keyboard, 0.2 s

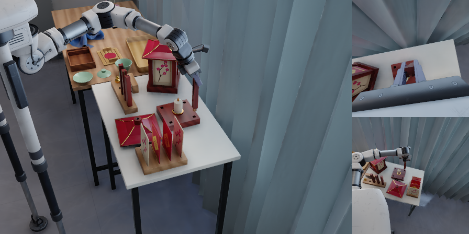R 97 872 1297, 39 91 15, 37 -1 -93, 19. Camera 1090, 1 63 77, 100 -1 0

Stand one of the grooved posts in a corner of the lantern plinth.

> f10 i1 x19
